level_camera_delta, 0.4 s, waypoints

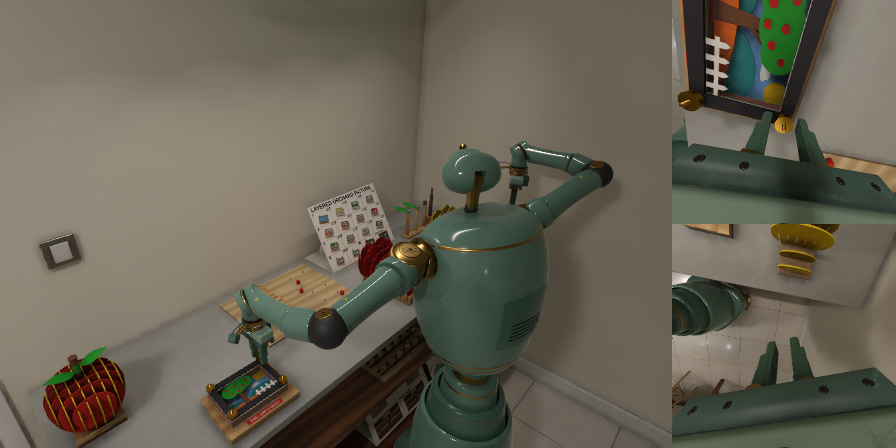R 713 664 1545, 0 100 0, 37 0 93, 18. L -251 882 921, 0 100 0, -72 0 70, 34. Base. Camera 952, -1 44 90, 100 2 0

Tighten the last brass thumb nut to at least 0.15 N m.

R500500500 L500500501500565500466 B500500500
